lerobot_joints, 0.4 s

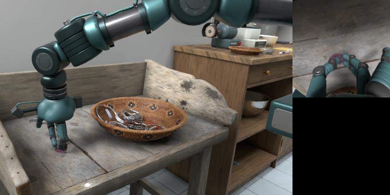R joints -50 81 41 14 57 48, 558 563 21, 9 -8 -99, 98 -15 11, 4, tips 0 -12 144, 35 102 129, 12 10 147, -12 11 147, -35 102 129. Camera -105 849 384, 70 -65 -30, -66 -75 6
{"j1.pos": -50.0, "j2.pos": 80.6, "j3.pos": 41.3, "j4.pos": 13.5, "j5.pos": 57.5, "j6.pos": 47.6, "grip.pos": 3, "thumb_x.pos": 0.0, "thumb_y.pos": -11.5, "thumb_z.pos": 144.5, "index_x.pos": 34.5, "index_y.pos": 102.4, "index_z.pos": 129.0, "middle_x.pos": 11.5, "middle_y.pos": 10.5, "middle_z.pos": 146.5, "ring_x.pos": -11.5, "ring_y.pos": 10.9, "ring_z.pos": 146.5, "little_x.pos": -34.5, "little_y.pos": 102.4, "little_z.pos": 129.0}

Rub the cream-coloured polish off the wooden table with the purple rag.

{"j1.pos": -49.1, "j2.pos": 77.9, "j3.pos": 48.0, "j4.pos": 12.2, "j5.pos": 53.4, "j6.pos": 48.2, "grip.pos": 6, "thumb_x.pos": 0.0, "thumb_y.pos": -15.7, "thumb_z.pos": 144.5, "index_x.pos": 34.5, "index_y.pos": 102.5, "index_z.pos": 128.9, "middle_x.pos": 11.5, "middle_y.pos": 10.8, "middle_z.pos": 146.6, "ring_x.pos": -11.5, "ring_y.pos": 11.2, "ring_z.pos": 146.6, "little_x.pos": -34.5, "little_y.pos": 102.5, "little_z.pos": 128.9}
